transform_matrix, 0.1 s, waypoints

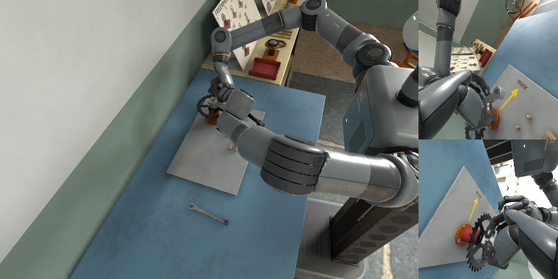R 579 -162 941, 45 48 -76, -80 59 -10, 0, tips 18 34 107, 25 55 110, 6 44 72, -13 41 64. L 488 -105 940, 32 -14 -94, 19 98 -8, 4, tips 17 -31 107, 25 -59 109, 6 -45 63, -14 -43 56. Camera 403 590 1682, 16 -59 -79, -97 -23 -3
right matrix: -0.401 -0.800 0.446 0.579 -0.647 0.592 0.480 -0.162 -0.648 -0.096 -0.755 0.941; gripper: 0.000; thumb: 0.018 0.034 0.107; index: 0.025 0.055 0.110; middle: 0.006 0.044 0.072; ring: -0.013 0.041 0.064
left matrix: -0.928 0.192 0.320 0.488 0.154 0.978 -0.138 -0.105 -0.340 -0.078 -0.937 0.940; gripper: 0.004; thumb: 0.017 -0.031 0.107; index: 0.025 -0.059 0.109; middle: 0.006 -0.045 0.063; ring: -0.014 -0.043 0.056

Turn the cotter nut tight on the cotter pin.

right matrix: -0.633 -0.760 0.149 0.580 -0.547 0.575 0.608 -0.161 -0.548 0.303 -0.780 0.940; thumb: 0.019 0.042 0.103; index: 0.024 0.045 0.103; middle: 0.006 0.044 0.069; ring: -0.013 0.041 0.062
left matrix: -0.928 0.190 0.320 0.489 0.155 0.979 -0.131 -0.105 -0.338 -0.073 -0.938 0.938; gripper: 0.000; thumb: 0.020 -0.040 0.104; index: 0.024 -0.049 0.103; ring: -0.013 -0.043 0.056
